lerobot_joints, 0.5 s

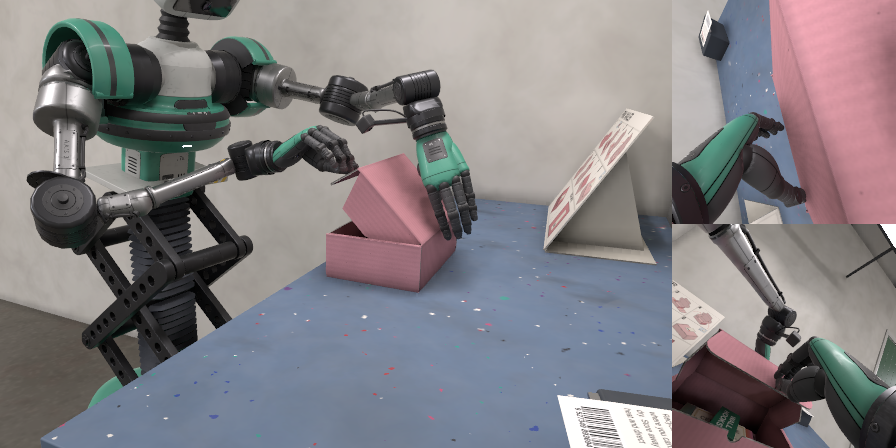R joints 40 30 -64 124 -53 -66 78, 529 0 950, 88 11 -46, 46 5 89, 0, tips 14 43 124, 21 52 126, 5 51 125, -13 51 122, -27 53 109. L joints 88 9 -68 51 56 -77 -24, 686 70 876, 7 48 -87, -57 74 37, 96, tips 15 8 123, 21 -104 125, 4 -106 125, -13 -107 121, -28 -104 102. Torso joints 195. Base. Camera 1051 -776 1089, -56 79 -25, 82 58 1
{"right_j1.pos": 40.0, "right_j2.pos": 30.4, "right_j3.pos": -64.4, "right_j4.pos": 123.7, "right_j5.pos": -52.6, "right_j6.pos": -65.9, "right_j7.pos": 77.7, "right_grip.pos": 0, "right_thumb_x.pos": 14.4, "right_thumb_y.pos": 42.6, "right_thumb_z.pos": 123.7, "right_index_x.pos": 21.4, "right_index_y.pos": 51.8, "right_index_z.pos": 125.7, "right_middle_x.pos": 4.6, "right_middle_y.pos": 50.8, "right_middle_z.pos": 125.1, "right_ring_x.pos": -12.6, "right_ring_y.pos": 51.2, "right_ring_z.pos": 121.7, "right_little_x.pos": -27.3, "right_little_y.pos": 53.0, "right_little_z.pos": 109.5, "left_j1.pos": 88.5, "left_j2.pos": 9.1, "left_j3.pos": -67.9, "left_j4.pos": 51.0, "left_j5.pos": 56.1, "left_j6.pos": -77.0, "left_j7.pos": -23.8, "left_grip.pos": 100, "left_thumb_x.pos": 14.8, "left_thumb_y.pos": 7.6, "left_thumb_z.pos": 122.8, "left_index_x.pos": 21.2, "left_index_y.pos": -104.2, "left_index_z.pos": 124.8, "left_middle_x.pos": 3.8, "left_middle_y.pos": -106.4, "left_middle_z.pos": 125.4, "left_ring_x.pos": -12.7, "left_ring_y.pos": -106.8, "left_ring_z.pos": 121.2, "left_little_x.pos": -27.9, "left_little_y.pos": -104.1, "left_little_z.pos": 102.4, "t1.pos": 195.2, "forward.pos": 0.0, "left.pos": 0.0, "turn_left.pos": 0.0}

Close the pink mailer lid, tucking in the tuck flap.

{"right_j1.pos": 39.1, "right_j2.pos": 29.7, "right_j3.pos": -64.9, "right_j4.pos": 118.7, "right_j5.pos": -55.9, "right_j6.pos": -63.3, "right_j7.pos": 82.1, "right_grip.pos": 0, "right_thumb_x.pos": 14.6, "right_thumb_y.pos": 44.8, "right_thumb_z.pos": 123.0, "right_index_x.pos": 21.1, "right_index_y.pos": 48.8, "right_index_z.pos": 124.6, "right_middle_x.pos": 4.8, "right_middle_y.pos": 49.8, "right_middle_z.pos": 124.7, "right_ring_x.pos": -12.6, "right_ring_y.pos": 51.5, "right_ring_z.pos": 121.7, "right_little_x.pos": -27.3, "right_little_y.pos": 52.9, "right_little_z.pos": 109.5, "left_j1.pos": 88.4, "left_j2.pos": 9.2, "left_j3.pos": -67.9, "left_j4.pos": 51.1, "left_j5.pos": 56.0, "left_j6.pos": -76.9, "left_j7.pos": -23.5, "left_grip.pos": 100, "left_thumb_x.pos": 19.6, "left_thumb_y.pos": 7.6, "left_thumb_z.pos": 123.0, "left_index_x.pos": 21.5, "left_index_y.pos": -105.8, "left_index_z.pos": 124.2, "left_middle_x.pos": 3.9, "left_middle_y.pos": -106.8, "left_middle_z.pos": 125.2, "left_ring_x.pos": -12.4, "left_ring_y.pos": -106.2, "left_ring_z.pos": 122.1, "left_little_x.pos": -27.8, "left_little_y.pos": -104.2, "left_little_z.pos": 102.3, "t1.pos": 195.1, "forward.pos": 0.1, "left.pos": -0.1, "turn_left.pos": 0.0}
